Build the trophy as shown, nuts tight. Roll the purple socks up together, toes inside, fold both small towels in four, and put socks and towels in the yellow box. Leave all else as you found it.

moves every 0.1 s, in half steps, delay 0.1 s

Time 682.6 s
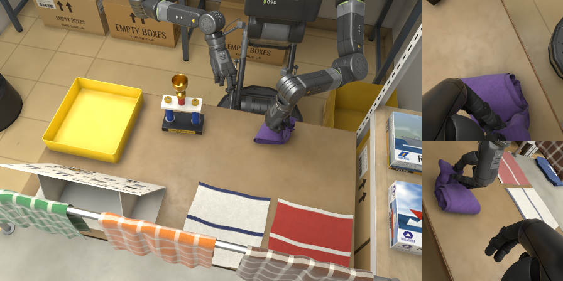C558 R514760477500600500539500408041t515519624i524575626m506575626r490540566l479539560e438721541 L565778443556583501583444501000t515465625i523452625m506451625r490457556l478458551e620743480

L472508502500500488500e459478494
L474508500500500488500e459478496
L476508500500500490500e463478496
L482506501499500492500e469480497
L486504502499500494500e477482498
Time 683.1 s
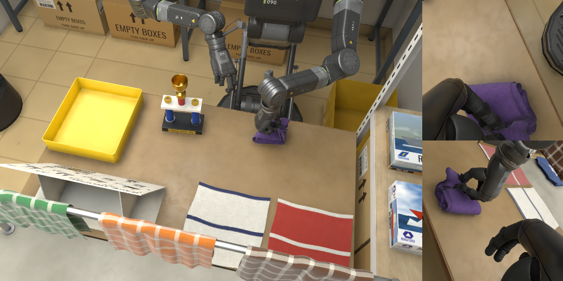C558 R514760477500600500539500408041t515519624i524575626m506575626r490540566l479539560e438722541 L558780443566575501575434501000t515465625i523452625m506451625r490457556l478458551e610736478

L490502502499500496500e482486499
Le490492500
hold
hold
L502498502
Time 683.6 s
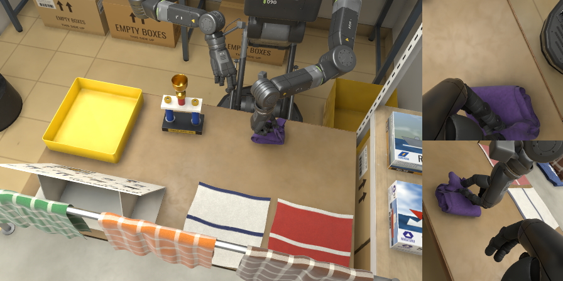C558 R514760477500600500539500408041t515519624i524575626m506575626r490540566l479539560e438721541 L556781443568573501573432501000t515465625i523452625m506451625r490457556l478458551e607733478

hold
hold
hold
L500496502
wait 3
L496498501500500498500
L490498502499500496500e482486499
L486498502e479482497
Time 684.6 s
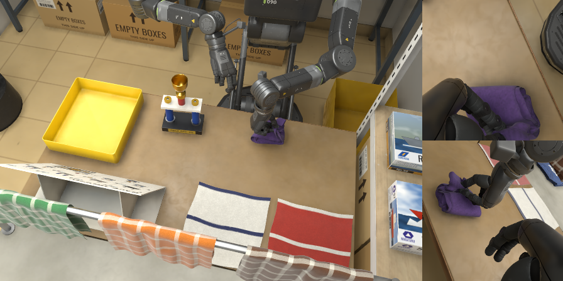C558 R514760477500600500539500408041t515519624i524575626m506575626r490540566l479539560e438721541 L555781443568573501573432501000t515465625i523452625m506451625r490457556l478458551e606733478

L488498500e484484499
L492498501e490490500
hold
hold
hold
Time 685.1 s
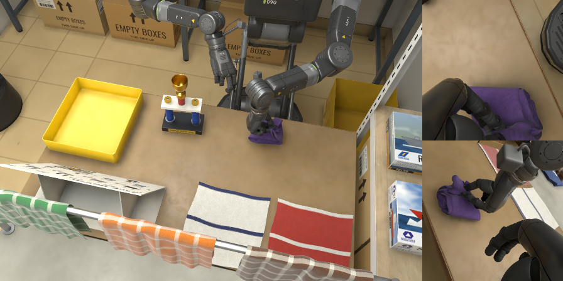C558 R514760477500600500539500408041t515519624i524575626m506575626r490540566l479539560e438721541 L552781443570572501572430501000t515465625i523452625m506451625r490457556l478458551e603730478

hold
L500496502500500512500t504467485i496513494m498511493l500500501e519498495
L500492502500500524500t502482493i500499499m499500497r500500503l500500503
L500490500499500533500t500500498i501488501m500488500r500504506l501502506e559506491
L498492502500500538500t499507500i499485501m499485501r500503508l501502505e560516493
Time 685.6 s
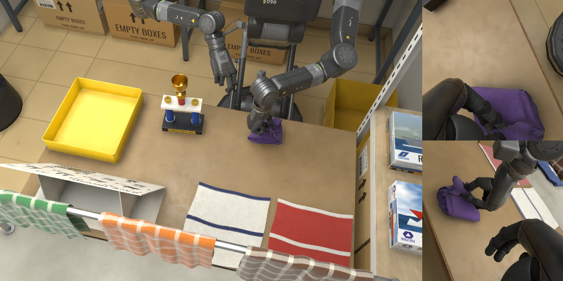C558 R514760477500600500539500408041t515519624i524575626m506575626r490540566l479539560e438721541 L552780443562579501579438501000t516463624i525449625m507448624r490457558l478458553e607730477

L494492501500500540500t499511500i499485500m499487501
L492494501500500540500t500508501i499491500m499493501r500500504l500500502
L490496502498500541500t500503500i500497499m500498500
L488498502498500541500m500501500l500500502
L484500503500500538500t500499500i500501500
